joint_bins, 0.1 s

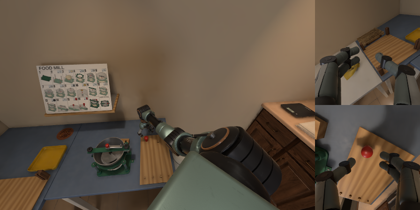R joints 29 21 54 18 -85 92, 547 -425 103, 0 1 -100, -24 -97 0, 50, tips 0 -34 146, 12 33 147, -12 33 147. L joints -17 11 128 -31 -52 108, 508 367 330, 84 43 -34, 29 -87 -39, 32, tips 0 25 145, 12 -24 147, -12 -24 147. Torso joints 892. Base. Head -48 40. Camera 110 -64 863, 51 -57 -64, -75 -66 0

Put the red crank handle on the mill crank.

129 127 123 127 132 127 101 128 128 128 128 128 128 128 128 128 128 128 128 128 128 128 66 128 128 128 128 128 128 128 128 128 128 128 128 128 128 128
